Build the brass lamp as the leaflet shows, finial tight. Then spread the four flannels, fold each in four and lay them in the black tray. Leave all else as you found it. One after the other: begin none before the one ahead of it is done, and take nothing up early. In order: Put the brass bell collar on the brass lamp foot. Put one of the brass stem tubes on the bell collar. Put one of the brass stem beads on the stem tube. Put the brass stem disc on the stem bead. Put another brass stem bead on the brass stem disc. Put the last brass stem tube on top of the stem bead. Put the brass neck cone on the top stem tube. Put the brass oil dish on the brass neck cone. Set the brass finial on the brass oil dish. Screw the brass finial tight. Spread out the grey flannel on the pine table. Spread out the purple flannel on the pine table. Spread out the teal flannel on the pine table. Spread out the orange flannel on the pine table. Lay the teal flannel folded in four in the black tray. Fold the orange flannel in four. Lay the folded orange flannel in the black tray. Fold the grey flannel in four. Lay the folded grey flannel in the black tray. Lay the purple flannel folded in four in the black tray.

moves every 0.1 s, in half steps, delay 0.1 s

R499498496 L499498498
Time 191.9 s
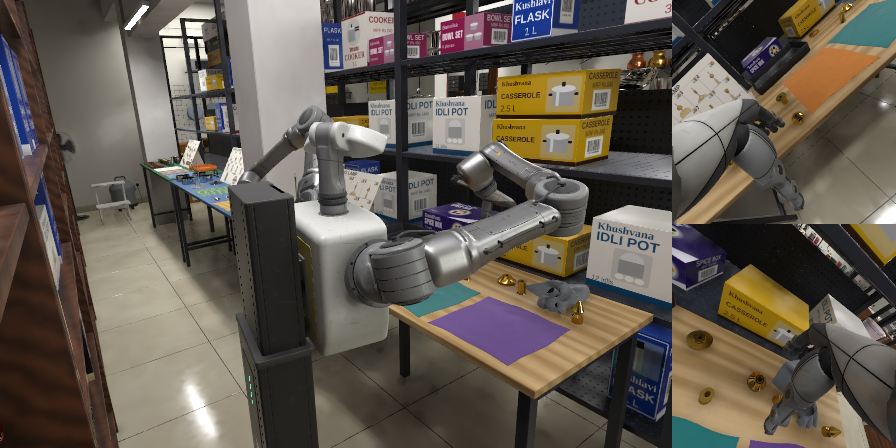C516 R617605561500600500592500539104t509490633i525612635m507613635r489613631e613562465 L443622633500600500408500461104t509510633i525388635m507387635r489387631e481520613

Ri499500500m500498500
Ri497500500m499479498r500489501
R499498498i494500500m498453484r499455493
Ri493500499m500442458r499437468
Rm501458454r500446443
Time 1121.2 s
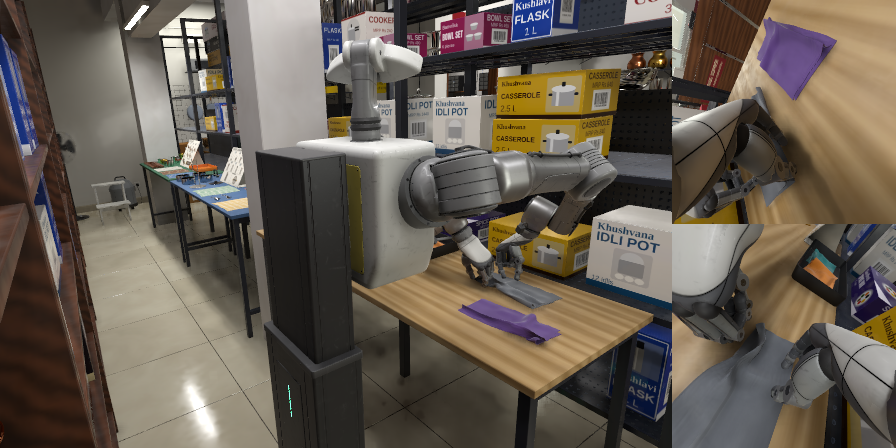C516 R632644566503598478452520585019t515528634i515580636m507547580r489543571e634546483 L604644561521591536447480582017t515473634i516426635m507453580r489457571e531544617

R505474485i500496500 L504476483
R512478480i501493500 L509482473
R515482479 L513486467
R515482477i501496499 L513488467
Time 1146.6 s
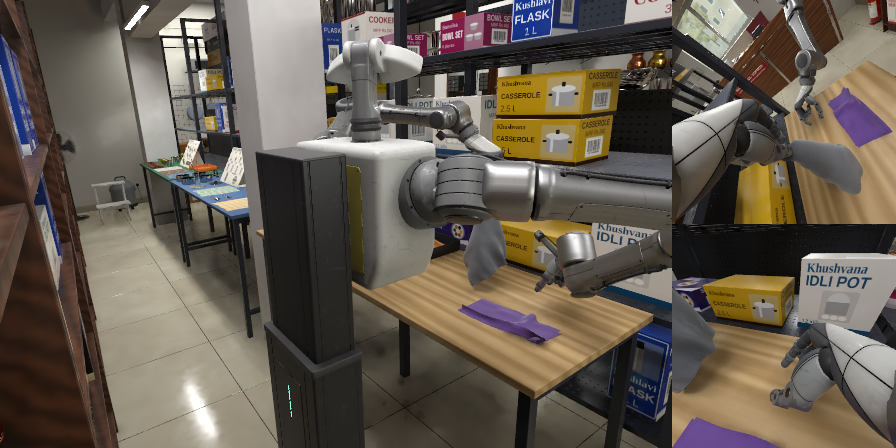C516 R637631519469582548584500554024t514523634i516579636m507547580r489543571e645551404 L609568563510599510432500574000t519448633i517434635m507451567r489453560e511513620

L497498499t501485493
Lt501485494
Lt501485494
Lt501485494
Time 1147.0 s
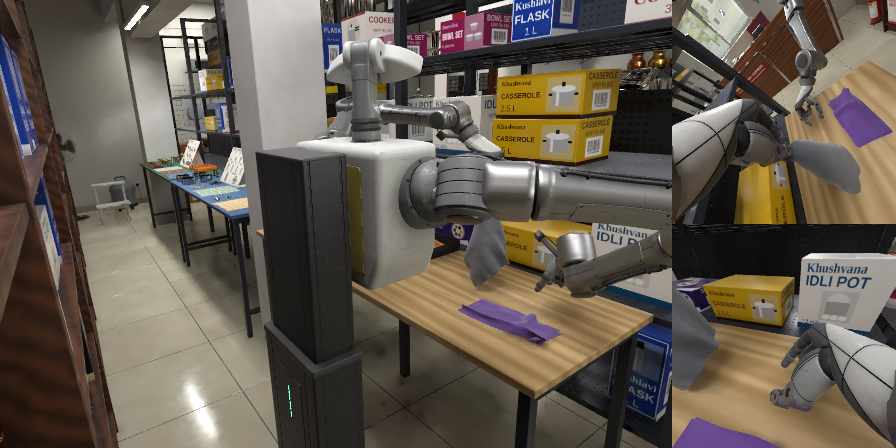C516 R637631519469582548584500554024t514523634i516579636m507547580r489543571e645551404 L609568563510599509432500574000t519448633i517434635m507451567r489453560e511513620

Lt501485493
Lt501485493
Lt501485493
Lt501485493
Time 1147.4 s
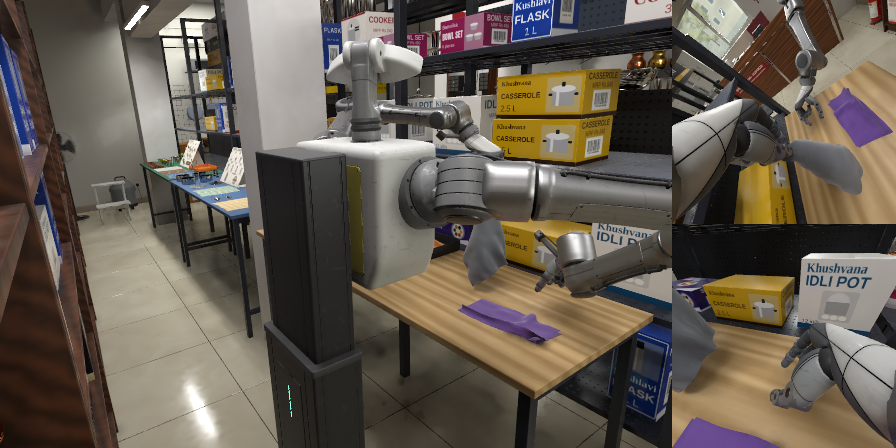C516 R637631519469582548584500554024t514523634i516579636m507547580r489543571e645551404 L609568563510599509432500574000t519448633i517434635m507451567r489453560e511513620

Lt501485494
Lt501485494
Lt501485494
Lt501485493
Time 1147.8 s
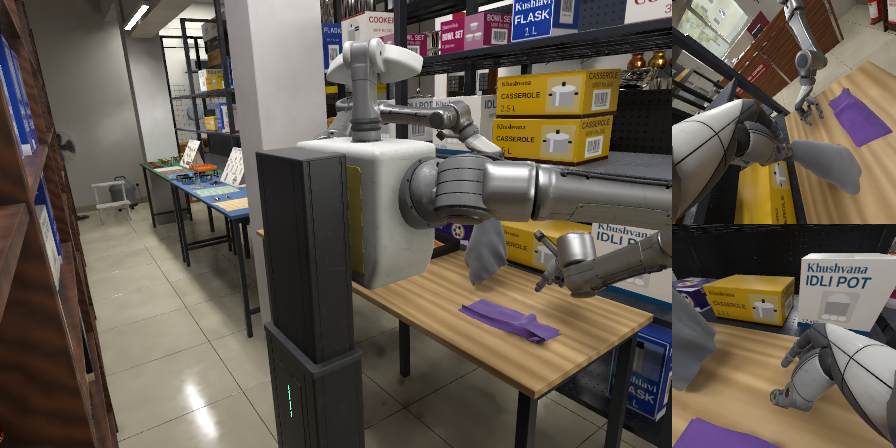C516 R637631519469582548584500554024t514523634i516579636m507547580r489543571e645551404 L609568563510599509432500574000t519448633i517434635m507451567r489453560e511513620

Lt501485493
Lt501485493
Lt501485493
Lt501485494
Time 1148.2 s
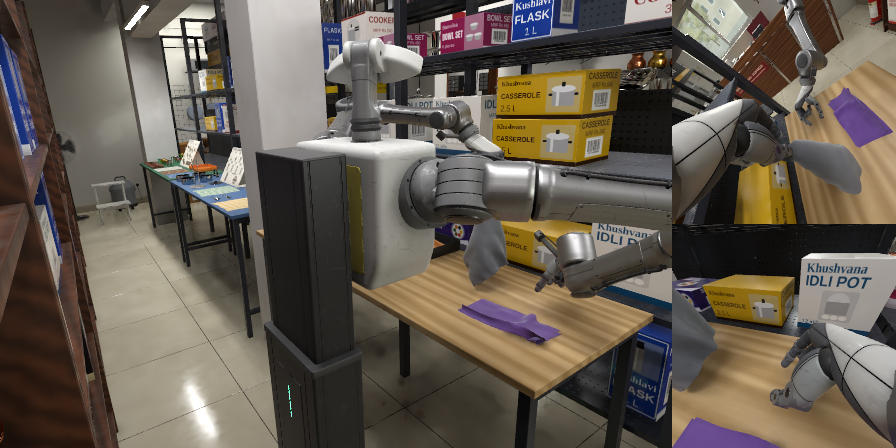C516 R637631519469582548584500554024t514523634i516579636m507547580r489543571e645551404 L609568563510599509432500574000t519448633i517434635m507451567r489453560e511513620

Lt501485494
Lt501485494
L497498499500506500500t501485493
L497498497500512500500t501485493
L497498497500520500500t501485493
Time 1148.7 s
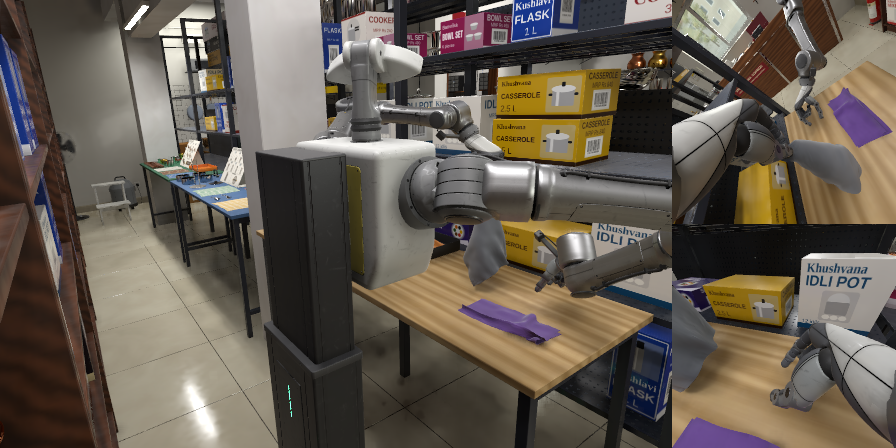C516 R637631519469582548584500554024t514523634i516579636m507547580r489543571e645551404 L609568562510599509435500576000t519448633i517434635m507451567r489453560e512514620

L497498497499524503500t501485493
L497498497499526503500t501485494
L497500497501526502500t501485494
L497500497501526502500t501485494
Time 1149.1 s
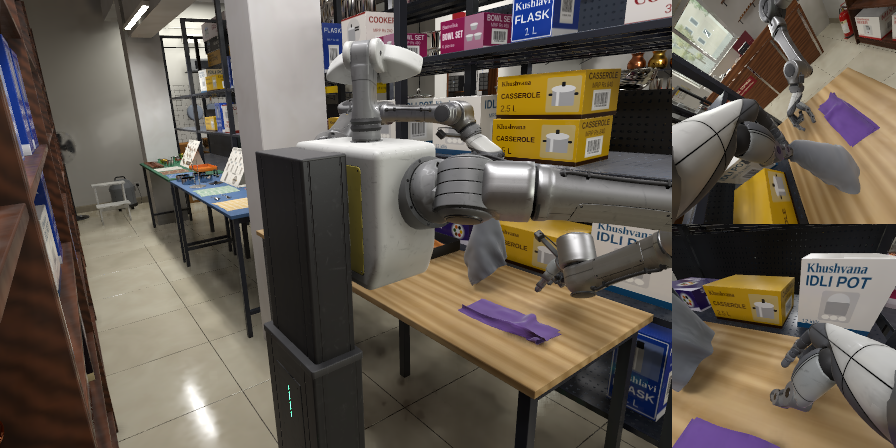C516 R637631519469582548584500554024t514523634i516579636m507547580r489543571e645551404 L609568562511599507449499586000t519448633i517434635m507451567r489453560e514516619

L497498497499526503500t501485493
L497498497499526503500t501485493e524508495
L499498496501524502500t501485493
L499498496501524502500t501485493
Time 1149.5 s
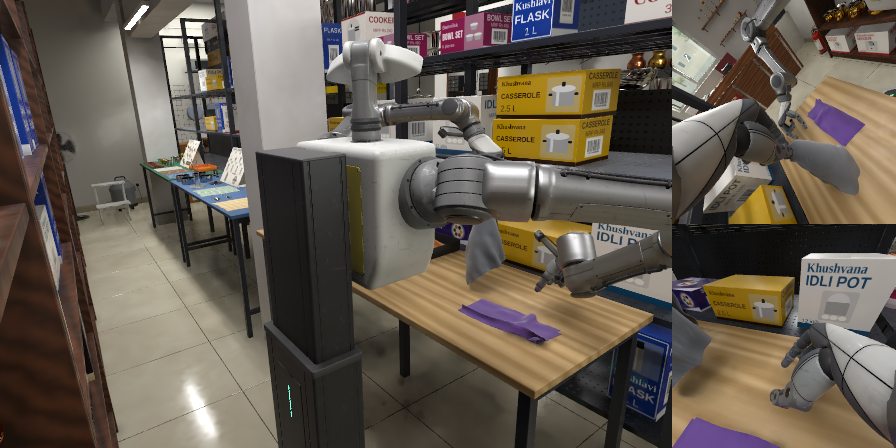C516 R637631519469582548584500554024t514523634i516579636m507547580r489543571e645551404 L608568561511599505467499595000t519448633i517434635m507451567r489453560e519518619

L497498497501526502500t501485494
L497498497499526503500t501485494
L497498499498526501500t501485494
L497500497501526502500t501485493
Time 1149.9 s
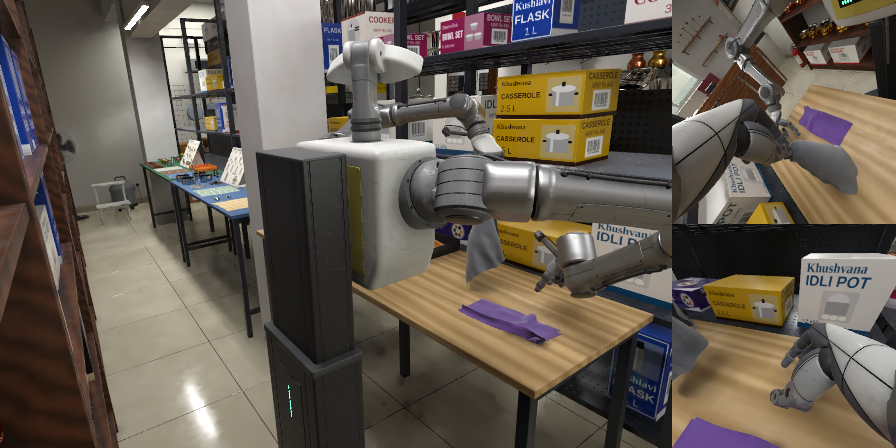C516 R637631519469582548584500554024t514523634i516579636m507547580r489543571e645551404 L608568561510599502487499599000t519447633i517434635m507451567r489453560e523521618

L497498497501524502500t501485493
L499498496501526502500t501485493
L499498496501526502500t501485494e530504488
L499500496499524503500t501485494
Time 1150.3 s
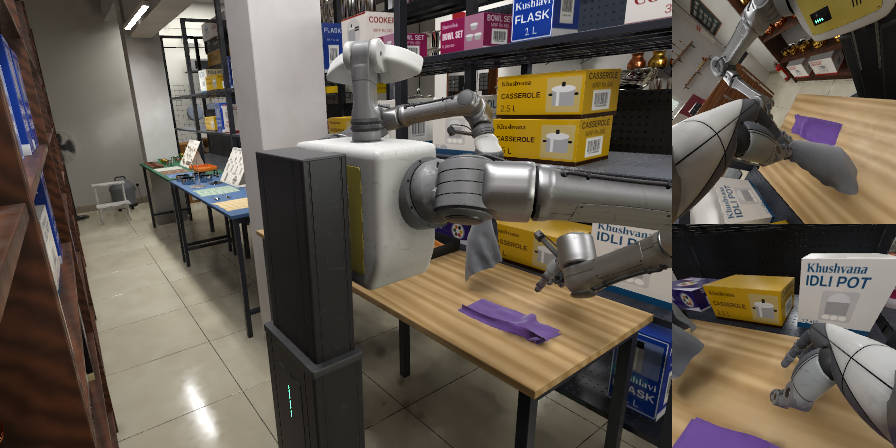C516 R637631519469582548584500554024t514523634i516579636m507547580r489543571e645551404 L608568560509600500507499600000t519448633i517434635m507451567r489453560e529523616

L497498497499526503500t501485494
L497498497501526502500t501485493
L497498497501524502500t501485493
L497500497501526502500t501485493
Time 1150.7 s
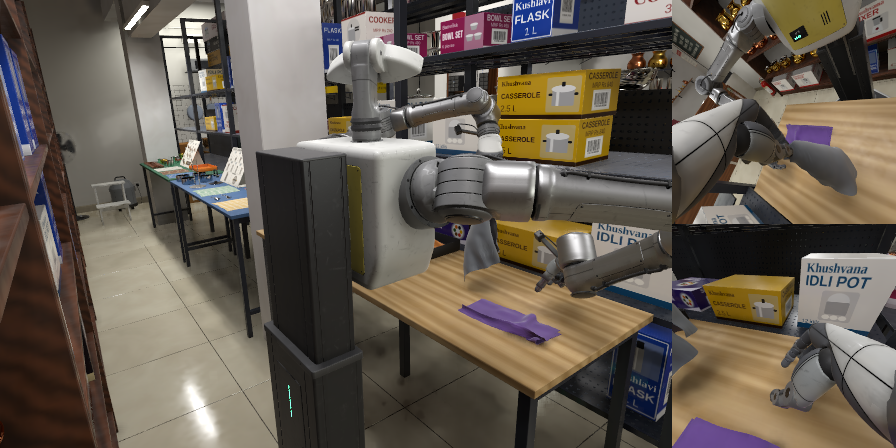C516 R637631519469582548584500554024t514523634i516579636m507547580r489543571e645551404 L608568560508600498526500597000t519447633i517434635m507451567r489453560e534524614

L497500499501524502500t501485493
L497498497501520502500t501485494
L497498497500514500500t501485494
L497498499t501485494
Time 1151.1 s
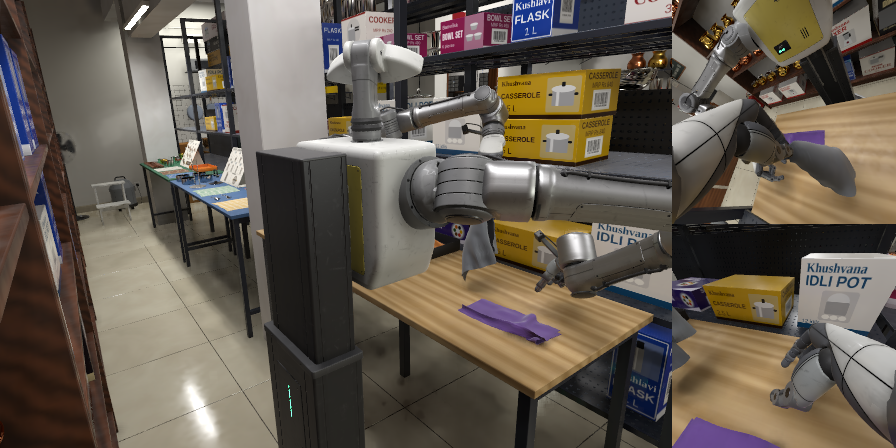C516 R637631519469582548584500554024t514523634i516579636m507547580r489543571e645551404 L608568559506600497542500591000t519448633i517434635m507451567r489453560e538525612

Lt501485493
Lt501485493
Lt501485493
Lt501485493
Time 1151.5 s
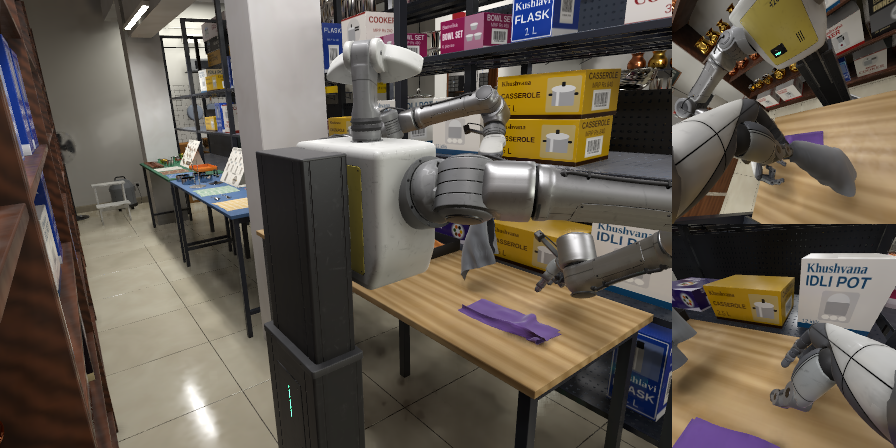C516 R637631519469582548584500554024t514523634i516579636m507547580r489543571e645551404 L608568559507600497543500590000t519448633i517434635m507451567r489453560e539525612

Lt501485494
Lt501485494
Lt501485494
Lt501485493
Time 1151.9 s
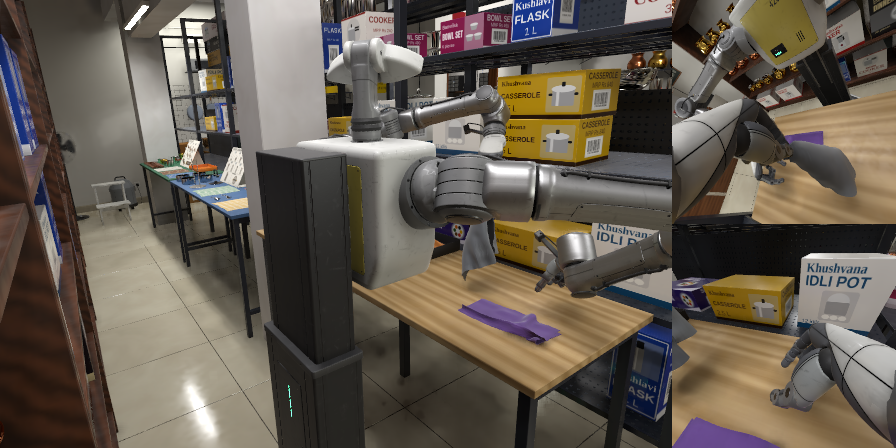C516 R637631519469582548584500554024t514523634i516579636m507547580r489543571e645551404 L608568559507600497543500590000t519447633i517434635m507451567r489453560e539525612

Lt501485493
Lt501485493
Lt501485493
Lt501485494
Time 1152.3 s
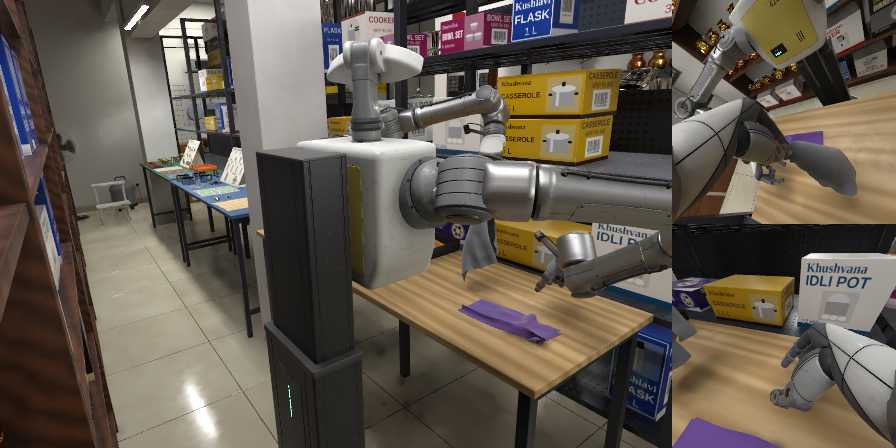C516 R637631519469582548584500554024t514523634i516579636m507547580r489543571e645551404 L608568559507600497543500590000t519448633i517434635m507451567r489453560e539525612

Lt501485494
Lt501485494
Lt501485493
Lt501485493
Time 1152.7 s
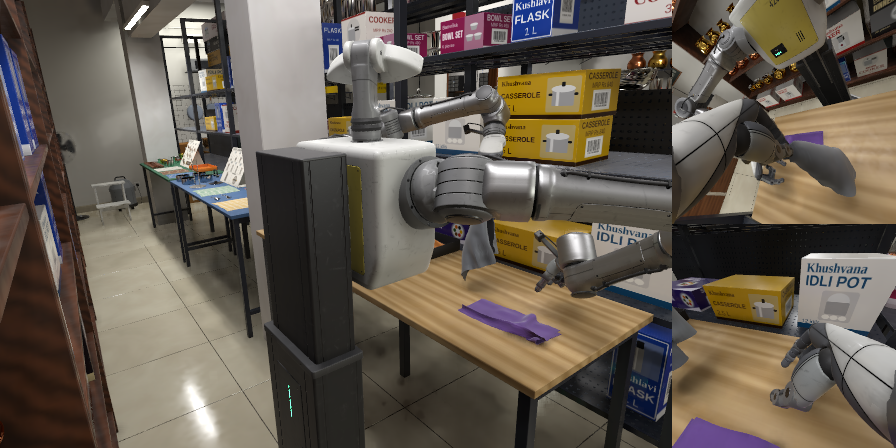C516 R637631519469582548584500554024t514523634i516579636m507547580r489543571e645551404 L608568559507600497543500590000t519447633i517434635m507451567r489453560e539525612

Lt501485493
Lt501485493
L497506503t501485494
L495514509500498500500t501485494e499506503
L493524516500494500500t501485494e488506507
L491532521500490500500t501485493
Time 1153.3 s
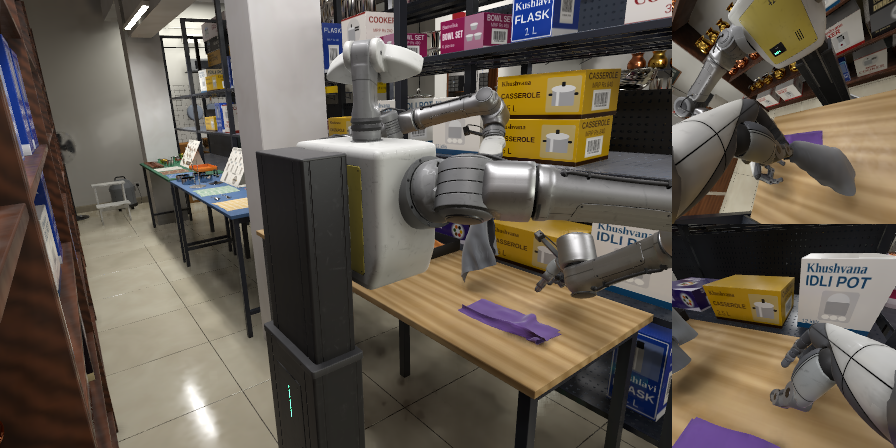C516 R637631519469582548584500554024t514523634i516579636m507547580r489543571e645551404 L608571560506600497541500591000t519447633i517434635m507451567r489453560e537526613

L490536523500490500500t501485493
L491534525500492500500t501485493
L488534524500492500500t501485493
L486532525502490499500t501485494
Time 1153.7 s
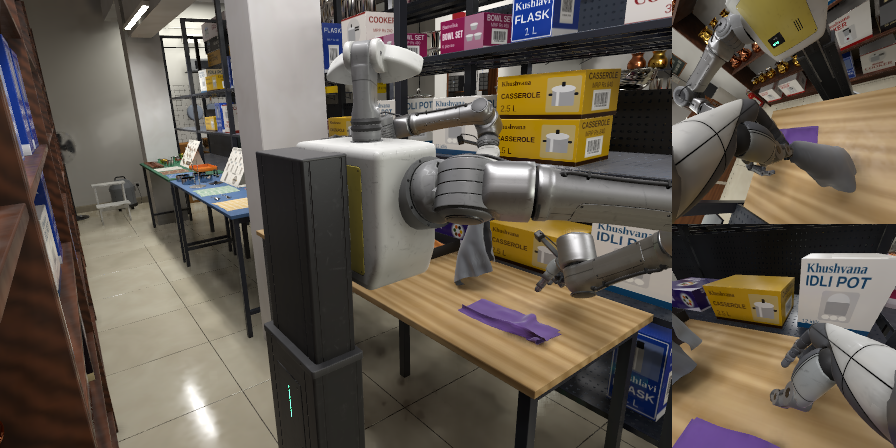C516 R637631519469582548584500554024t514523634i516579636m507547580r489543571e645551404 L606579566506600497535500594000t519448633i517434635m507451567r489453560e533530615

L485530527502490499500t501485494
L481528529500490500500t501485494
L479526530499490498500t501485493
L480526531499490498500t501485493
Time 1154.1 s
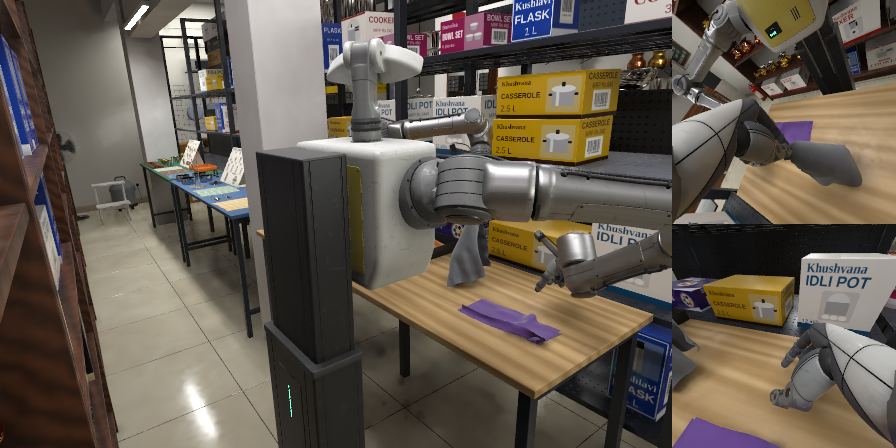C516 R637631519469582548584500554024t514523634i516579636m507547580r489543571e645551404 L603586572507600498527500596000t519447633i517434635m507451567r489453560e526534619

L482526531500490500500t501485493e476508510
L481526529500488500500t501485494e478504509
L481526529500488500500t501485494
L481526529500490500500t501485494
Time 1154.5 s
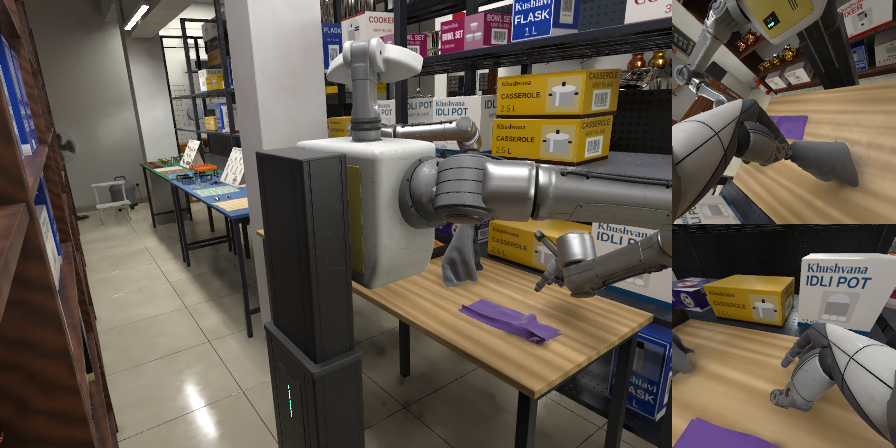C516 R637631519469582548584500554024t514523634i516579636m507547580r489543571e645551404 L599592579507600499519500598000t519447633i517434635m507451567r489453560e519535621

L479526530500490500500t501485493
L481528527502490499500t501485493
L481528527502488499500t501485493
L481528527500488500500t501485493
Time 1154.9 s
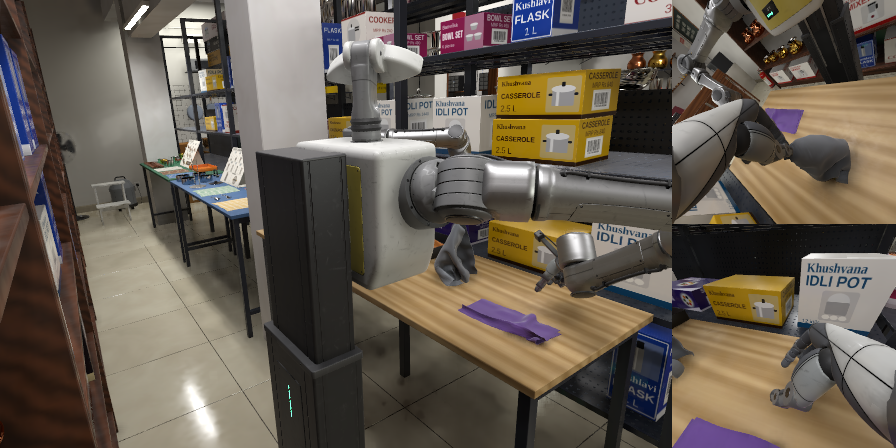C516 R637631519469582548584500554024t514523634i516579636m507547580r489543571e645551404 L596598585507600500512500599000t519447633i517434635m507451567r489453560e513538623

L481528527500490500500t501485494
L481530527500490500500t501485494
L480530525500488500500t501485494
L480528525500488500500t501485493
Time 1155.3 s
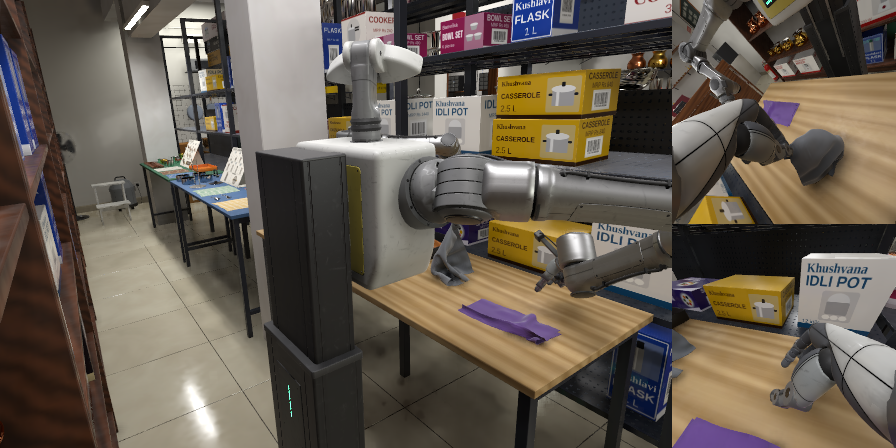C516 R637631519469582548584500554024t514523634i516579636m507547580r489543571e645551404 L592605592507600500503500600000t519447633i517434635m507451567r489453560e507541624

L480528525500488500500t501485493e481508505
L481528527502490499500t501485493e483504505
L483522522502492499500t501485493
L488516513500494500500t501485494
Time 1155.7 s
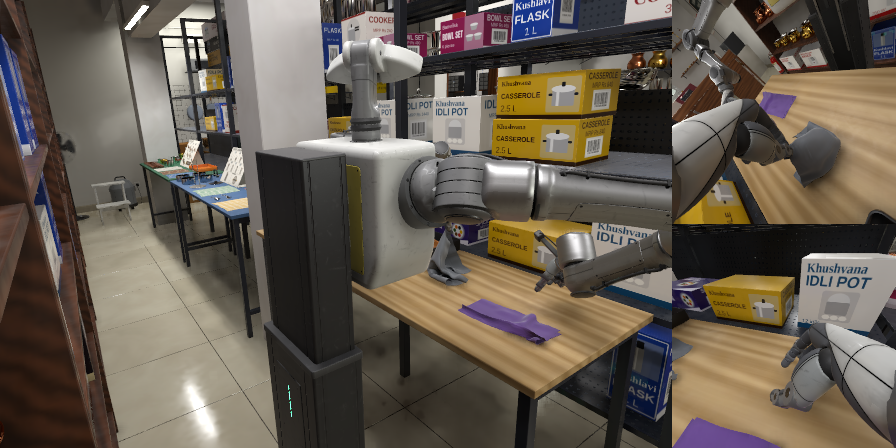C516 R637631519469582548584500554024t514523634i516579636m507547580r489543571e645551404 L588612598507600501495500600000t519447633i517434635m507451567r489453560e502542625

L494506507500496500500t501485494
L496500501t501485494
Lt501485493
Lt501485493
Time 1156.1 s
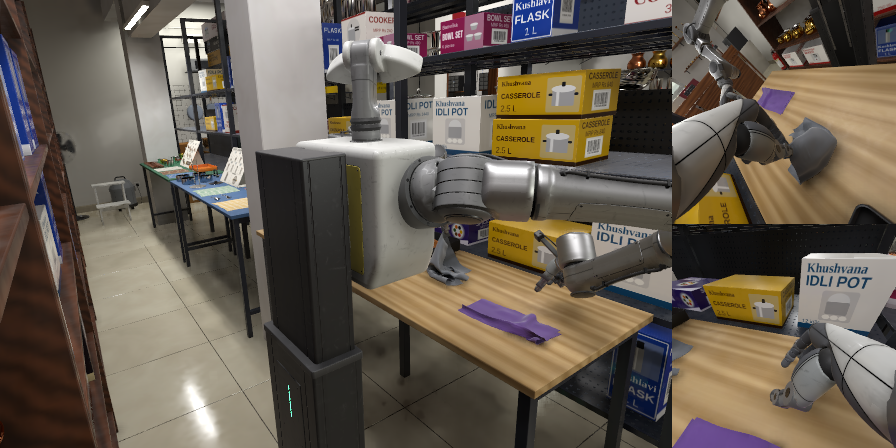C516 R637631519469582548584500554024t514523634i516579636m507547580r489543571e645551404 L587613599507600501492500600000t519447633i517434635m507451567r489453560e501542625

Lt501485493
Lt501485493
L499498498t501485494
L501498497t501485494
Lt501485494
Lt501485493
Lt501485493
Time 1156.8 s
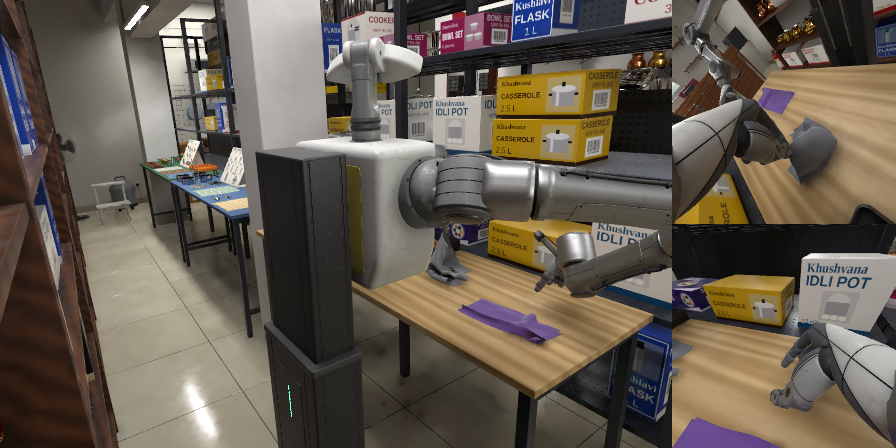C516 R637631519469582548584500554024t514523634i516579636m507547580r489543571e645551404 L587613599507600501492500600000t519447633i517434635m507451567r489453560e501542625

Lt501485493
R495498504t501504500i500496500 Lt501485493
R485498517497498499500t500502500i500498500 Lt501485493
R472498533494494496500t501508499i501492499m500500499r500500499 Lt501485494
R462498550491492495500t500502500i499497500m500500501r500500501 Lt501485494
R454498559491490493500t500504499i500495499m500500501r500500501e516488590 Lt501485494
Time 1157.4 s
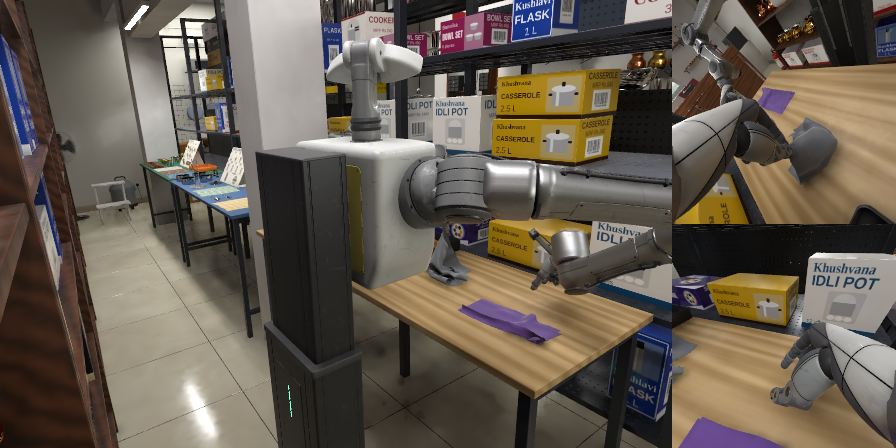C516 R633631524469584545583500556017t515528634i517574635m507547579r489543571e648550413 L587613599507600501492500600000t519447633i517434635m507451567r489453560e501542625

R453496560490488491500t501510498i501490498m500500498r500500498e513482594 Lt501485493
R452496558488490492500t500499500i500501500m500501500r500500499e509478598 Lt501485493
R452496558489490494500i499503501m500500501r500500501e503478600 Lt501485493
R453496560489490494500r500500502e498476598 Lt501485493
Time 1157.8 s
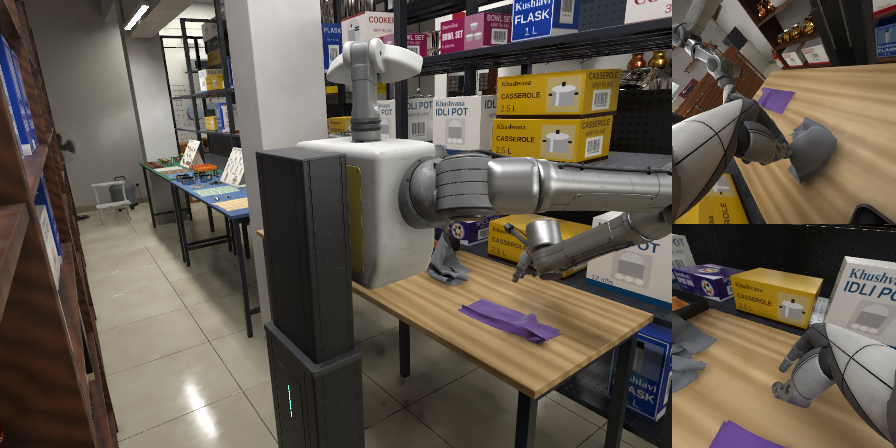C516 R623631537471589535578501563010t516532633i517570635m507547579r489543570e650546434 L587613599507600501492500600000t519447633i517434635m507451567r489453560e501542625

R453496560491490493500r500500501e491480598 Lt501485494
R452496558491490493500e487480598 Lt501485494
R454496557490490491500e483476599 L499498496t501485494
R454500557488490492500e477480595 Lt501485493
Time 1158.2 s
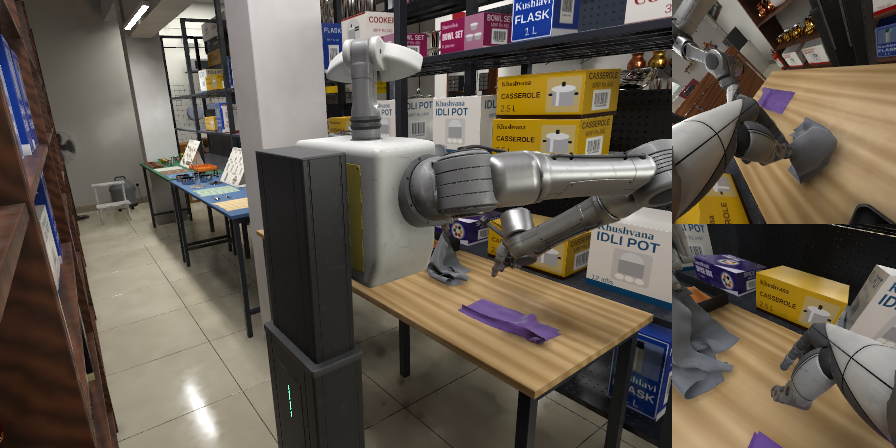C516 R613632550473593526573502568016t515528634i516573636m507547581r489543572e647541455 L587614599507600501492500600000t519447633i517434635m507451567r489453560e501543625

R454500559489488494500e470476593 Lt501485493
R456508556490490491500e464480594 Lt501485493
R455516554489490489500 Lt501485493
R461520548490490491500 Lt501485493
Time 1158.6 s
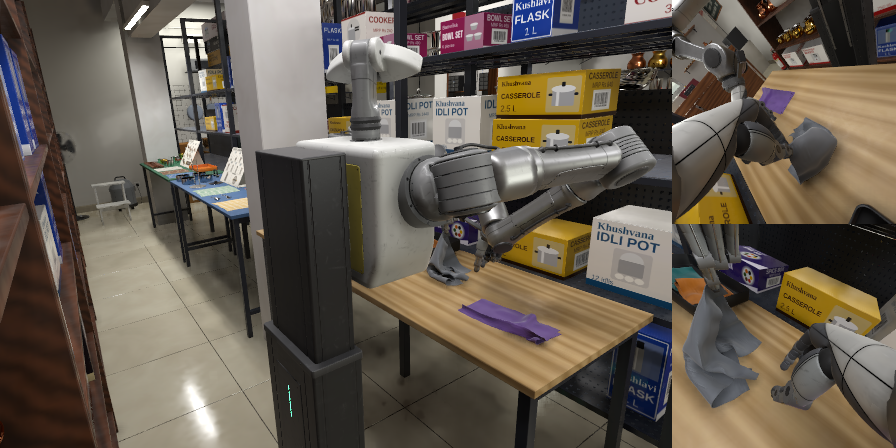C516 R603633563477596516567504574016t515528634i516573636m507547581r489543572e639537476 L587614599507600501492500600000t519447633i517434635m507451567r489453560e501542625

R472514537491492493500 Lt501485494
R481510523496494495500 Lt501485494
R490502508499498498500 Lt501485494
Lt501485493
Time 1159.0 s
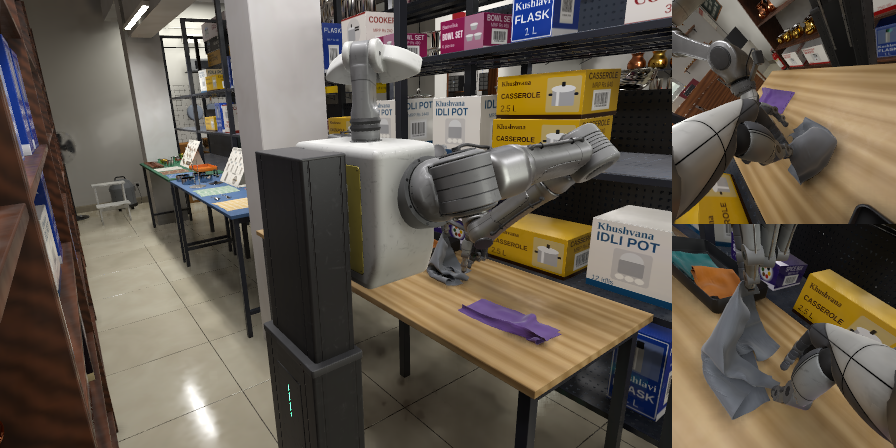C516 R598637570481598509563505577016t515528634i516573636m507547581r489543572e634537484 L587613599507600501492500600000t519447633i517434635m507451567r489453560e501542625

Lt501485493
Lt501485493
Lt501485493
Lt501485494
R500500496 Lt501485494
Lt501485494
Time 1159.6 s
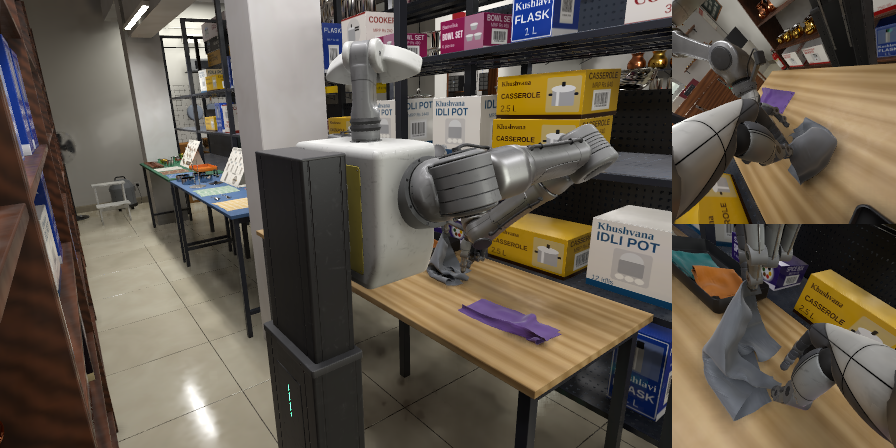C516 R598637570480598509563505577016t515528634i516573636m507547581r489543572e634538484 L587613599507600501492500600000t519447633i517434635m507451567r489453560e501542625

Lt501485493
Lt501485493
Lt501485493
Lt501485493
R499502498 Lt501485493
R497506499 Lt501485494
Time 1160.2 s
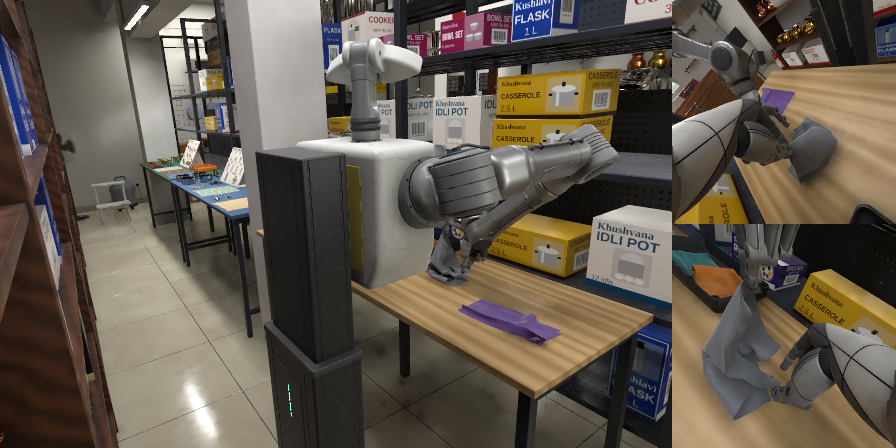C516 R598637570480598509563505577016t515528634i516573636m507547581r489543572e634538484 L587613599507600501492500600000t519447633i517434635m507451567r489453560e501542625

R496512500e495510509 Lt501485494
R496516500e494510511 Lt501485494
R496520500e495520509 Lt501485493
R496518501 Lt501485493
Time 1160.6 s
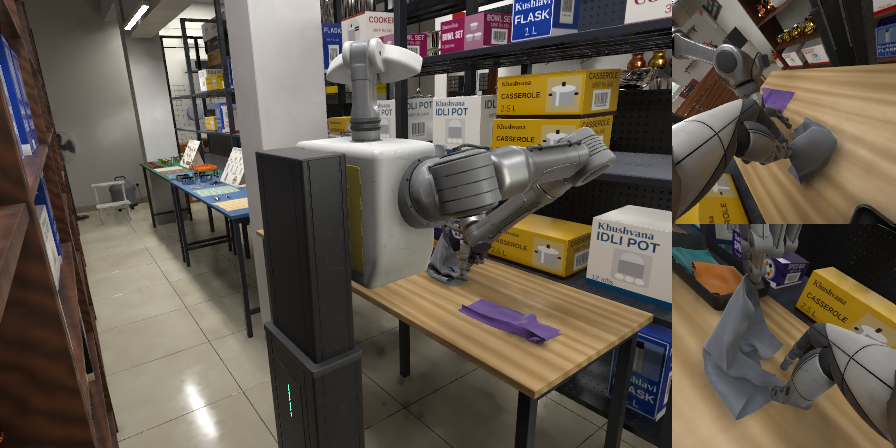C516 R597640571480598509563505577016t515528634i516573636m507547581r489543572e633541485 L587613599507600501492500600000t519447633i517434635m507451567r489453560e501542625

R497514499 Lt501485493
R497510499 Lt501485493
R497506499 Lt501485494
Lt501485494
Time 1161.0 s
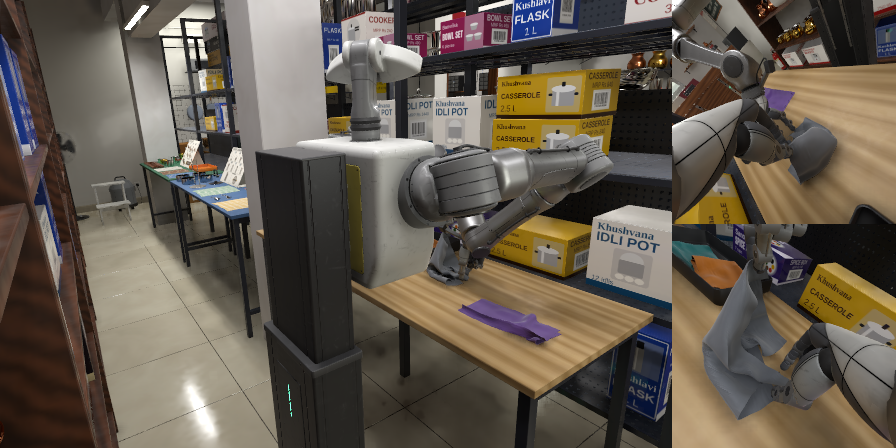C516 R597644571480598509563505577016t515528634i516573636m507547581r489543572e633544486 L587613599507600501492500600000t519447633i517434635m507451567r489453560e501542625

Lt501485494
Lt501485493
Rt500501500i500498500 Lt501485493
Rt501505500i500494500 Lt501485493
Lt501485493
Ri501494500 Lt501485493
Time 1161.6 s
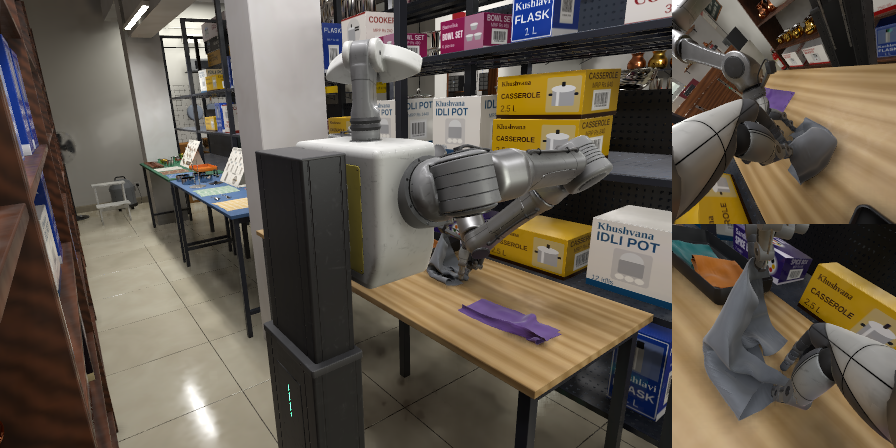C516 R596644571480598509563505577012t515530634i516570636m507547581r489543572e633544486 L587613599507600501492500600000t519447633i517434635m507451567r489453560e501542625

Rt501503501i501494500 Lt501485494
Ri501494500 Lt501485494
Rt500504500i500494500 Lt501485494
Rt501506500i500494500 Lt501485493
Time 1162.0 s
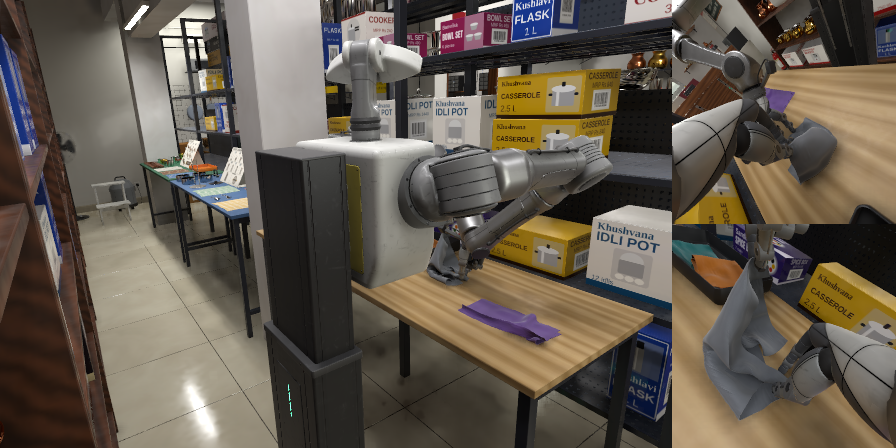C516 R596644571480598509563505577005t516534635i517563636m507547581r489543572e633544486 L587613599507600501492500600000t519447633i517434635m507451567r489453560e501542625

Rt501506500i501494500 Lt501485493
Rt501505500i501493499 Lt501485493
Rt501506500i501493499 Lt501485493
Rt501506499i501494498 Lt501485494
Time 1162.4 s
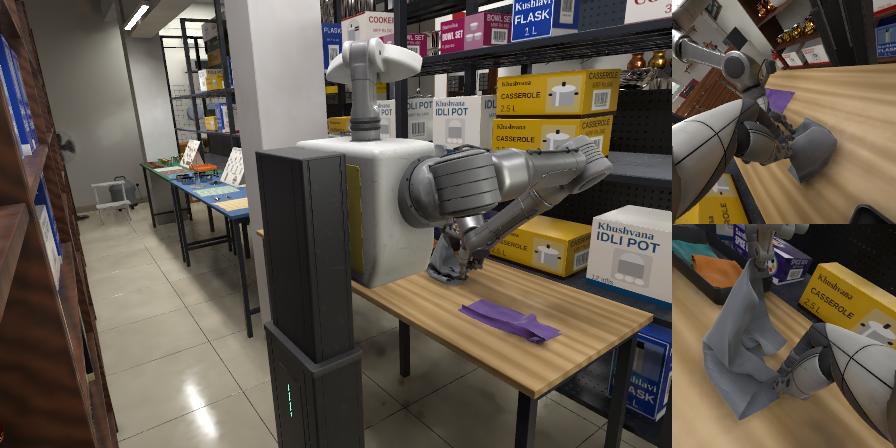C516 R596644571480598509563505577000t517539635i518556636m507547581r489543572e633544486 L587613599507600501492500600000t519447633i517434635m507451567r489453560e501542625

Rt501507499 Lt501485494
Rt501506498i501496499 Lt501485494
Rt502513496i502488496m500500497r500500498 Lt501485493
Rt502520492i503480492r500500497 Lt501485493
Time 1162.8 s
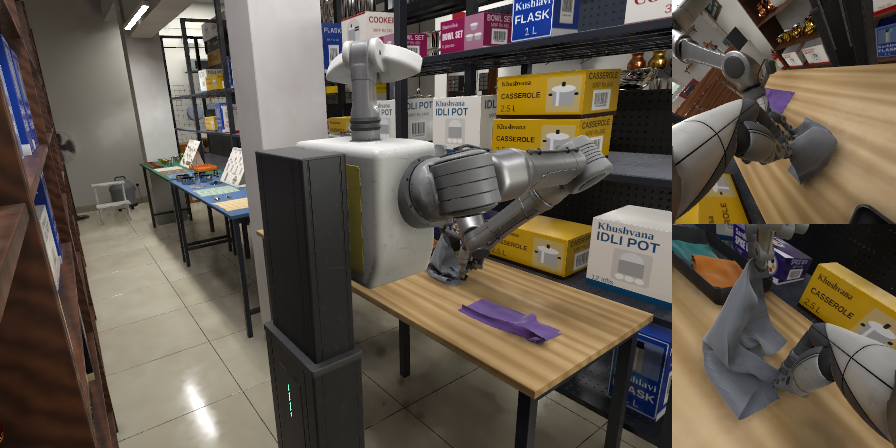C516 R596644571480598509563505577000t517541635i518556636m507547580r489543571e633544486 L587613599507600501492500600000t519447633i517434635m507451567r489453560e501542625

Rt503523491i504478491m500500496r500500497 Lt501485493
Rt503523491m500500497r500500497 Lt501485493
R501496497t503523491i503479491m500500497r500500497 Lt501485493
Rt503525491i504479491m500500497r500500497 Lt501485494
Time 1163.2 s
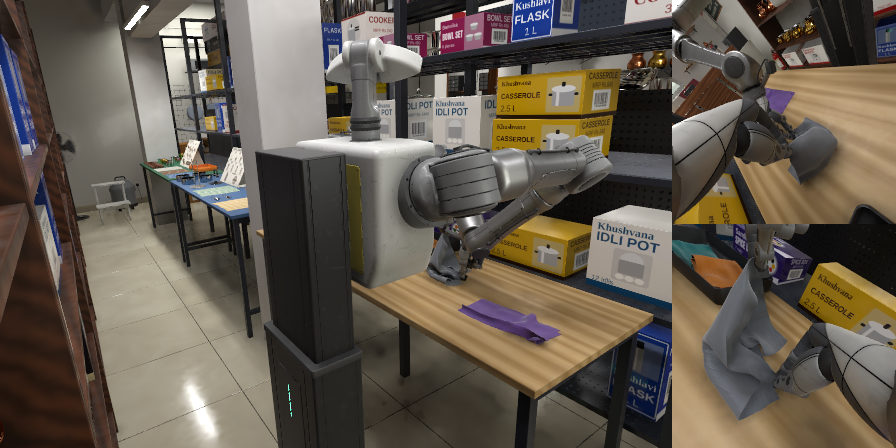C516 R597644571480598509563505577000t517541635i518554635m507547575r489543567e633544486 L587613599507600501492500600000t519447633i517434635m507451567r489453560e501542625

Rt503525491m500500497r500500497 Lt501485494
Rt503525491m500500497r500501497 Lt501485494
Rt503525491i504478490m500500497r500501497 Lt501485493
Rt503525490m500500497r500501497 Lt501485493
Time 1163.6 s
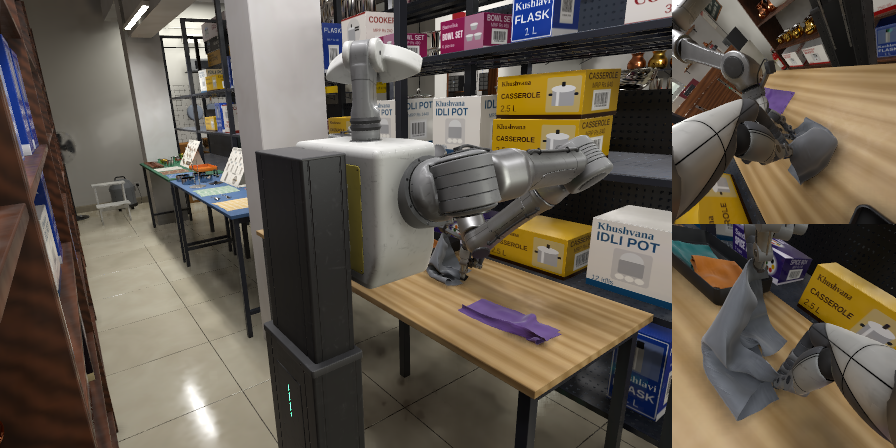C516 R597644571480598509563505577000t517541636i518554635m507547572r489544563e633543486 L587613599507600501492500600000t519447633i517434635m507451567r489453560e501542625

Rt503526490m500500497 Lt501485493
Rt503526490m500501498r500501498 Lt501485493
Rt503526490m500501498 Lt501485494
Rt503526490m500501499r500502499 Lt501485494
Rt503526490m500501499 Lt501485494
Rt503526490 Lt501485493
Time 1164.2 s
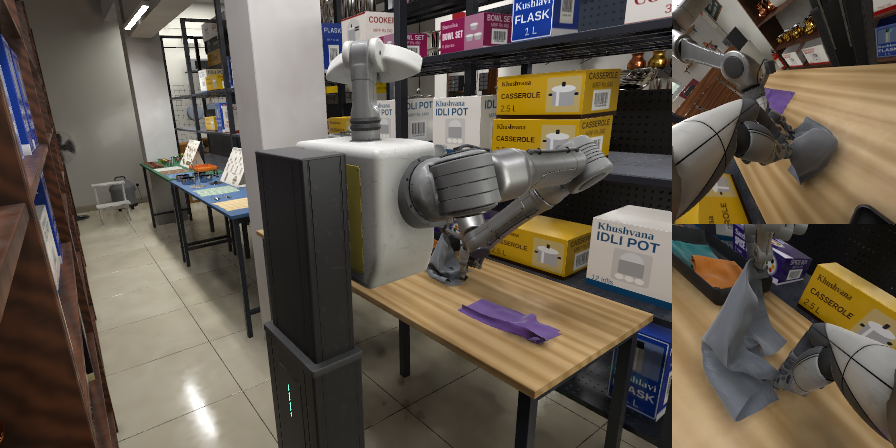C516 R597644571480598509563505577000t517541636i519554635m507549568r489547560e633543486 L587613599507600501492500600000t519447633i517434635m507451567r489453560e501542625

Rt503526490 Lt501485493
Rt503526490 Lt501485493
Rt503526490 Lt501485493
Rt503526490 Lt501485493
R499492496t503526490 Lt501485494
R500484496t503526490 Lt501485494
R502476495t503526490 Lt501485494
R502470493t503526490 Lt501485493
R501468491t503526490 Lt501485493
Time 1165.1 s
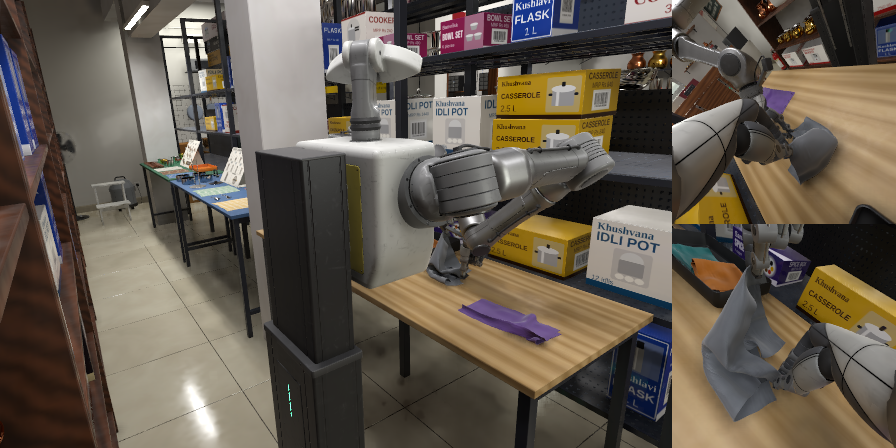C516 R597640571480598509563505577000t517541636i519554635m507549568r489547560e634540485 L587613599507600501492500600000t519447633i517434635m507451567r489453560e501542625

R503470492t503526490e501470497 Lt501485493
R502474493t503526490 Lt501485493
R502480495t503526490 Lt501485494
Rt503526490 Lt501485494
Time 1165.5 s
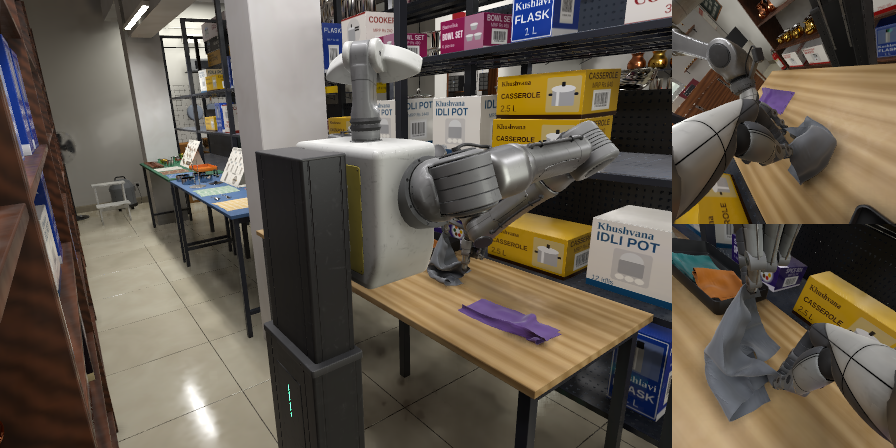C516 R597634569480598509563505577000t517541636i519554635m507549568r489547560e634535484 L587613599507600501492500600000t519447633i517434635m507451567r489453560e501542625

Rt503526490 Lt501485494
R499498496t503526490 Lt501485493
Rt503526490 Lt501485493
Rt503526490 Lt501485493
